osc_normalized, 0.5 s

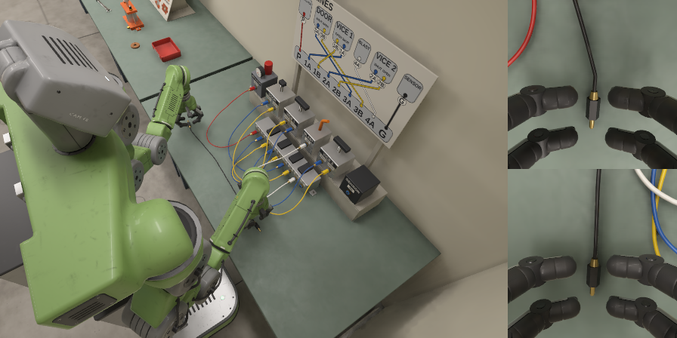R 358 -60 46, 0 0 -100, 100 9 0, 21, tips 19 -19 131, 18 18 130, -18 18 130, -18 -18 130. L 356 478 44, 0 0 -100, -99 17 0, 21, tips 19 18 131, 18 -19 131, -18 -19 131, -18 19 131. Base. Camera 115 -415 1049, 30 45 -84, 85 -53 2

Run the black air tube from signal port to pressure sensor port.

[0.018, 0.001, -0.280, 0.010, -0.005, -0.133, 0.66, 0.000, 0.000, 0.000, 0.000, 0.000, 0.000, 0.000, 0.000, 0.000, 0.000, 0.000, 0.000, -0.008, 0.007, -0.278, 0.012, -0.004, -0.056, 0.67, 0.000, 0.000, 0.000, 0.000, 0.000, 0.000, 0.000, 0.000, 0.000, 0.000, 0.000, 0.000, 0.000, 0.000, 0.000]
